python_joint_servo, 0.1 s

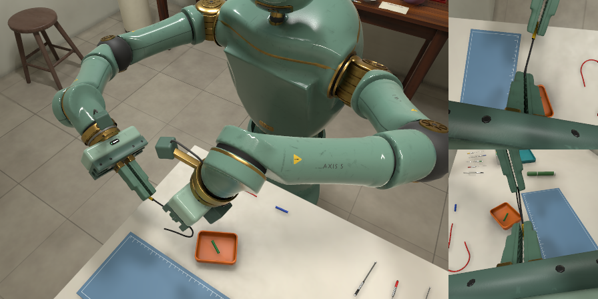R joints 110 20 -73 71 -76 65 -75, 681 56 136, 7 88 -47, 98 3 20, 5. L joints 137 37 -99 79 144 -86 158, 677 143 151, 21 -44 -87, -98 -7 -20, 2. Torso joints 96. Camera 829 374 639, -49 -42 -77, -65 76 0
right.servo_j([1.928, 0.346, -1.268, 1.233, -1.328, 1.126, -1.305])
right.gripper.move(0.005)
left.servo_j([2.398, 0.640, -1.720, 1.382, 2.510, -1.502, 2.764])
left.gripper.move(0.002)
torso.move(0.096)

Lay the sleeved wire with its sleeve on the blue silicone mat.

right.servo_j([1.938, 0.355, -1.281, 1.262, -1.349, 1.100, -1.244])
right.gripper.move(0.000)
left.servo_j([2.391, 0.608, -1.719, 1.380, 2.493, -1.477, 2.782])
left.gripper.move(0.003)
